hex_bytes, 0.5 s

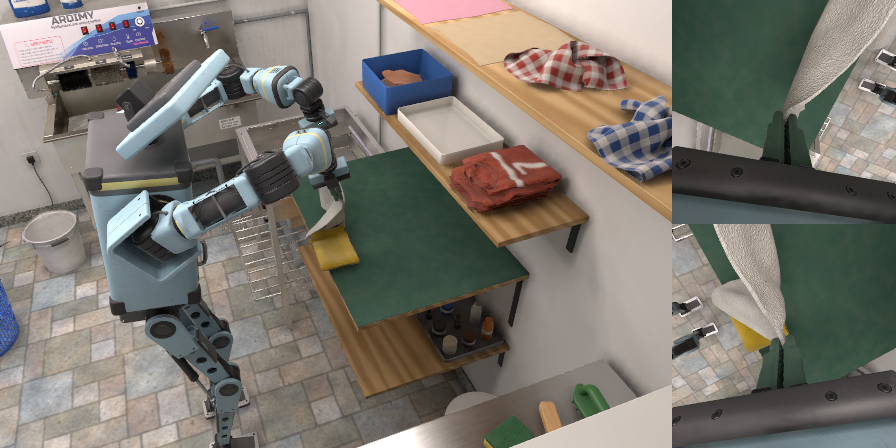R -45 971 1308, 22 96 16, 96 -24 14, 3. L -82 952 1550, 20 98 6, -89 21 -42, 3. Base. Camera 2092, -3 64 77, 100 5 0

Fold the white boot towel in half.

7D29EA7CA83E673698F887AB77D83980B808946FFF800800800
